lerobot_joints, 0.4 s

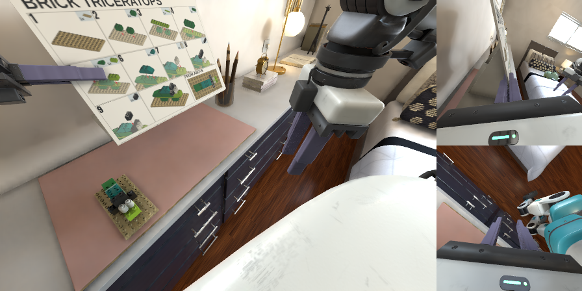R joints -22 106 61 140 -51 102 10, 235 -279 201, 0 0 -100, -81 58 0, 43. L joints 87 42 -71 83 140 -48 -23, 574 17 320, 19 -96 -22, -82 -28 49, 3. Torso joints 273. Base. Camera 141 -41 444, 61 -35 -71, -50 -86 0
{"right_j1.pos": -21.6, "right_j2.pos": 105.6, "right_j3.pos": 61.0, "right_j4.pos": 139.7, "right_j5.pos": -50.8, "right_j6.pos": 101.6, "right_j7.pos": 10.4, "right_grip.pos": 34, "left_j1.pos": 87.3, "left_j2.pos": 41.9, "left_j3.pos": -70.8, "left_j4.pos": 83.2, "left_j5.pos": 140.1, "left_j6.pos": -48.4, "left_j7.pos": -22.5, "left_grip.pos": 2, "t1.pos": 273.0, "forward.pos": 0.0, "left.pos": 0.0, "turn_left.pos": 0.0}

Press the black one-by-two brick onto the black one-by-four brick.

{"right_j1.pos": -21.2, "right_j2.pos": 106.0, "right_j3.pos": 61.3, "right_j4.pos": 139.1, "right_j5.pos": -50.0, "right_j6.pos": 102.0, "right_j7.pos": 10.4, "right_grip.pos": 34, "left_j1.pos": 78.0, "left_j2.pos": 36.9, "left_j3.pos": -71.9, "left_j4.pos": 78.5, "left_j5.pos": 140.9, "left_j6.pos": -44.5, "left_j7.pos": -33.7, "left_grip.pos": 0, "t1.pos": 268.6, "forward.pos": 0.0, "left.pos": 0.0, "turn_left.pos": 0.0}
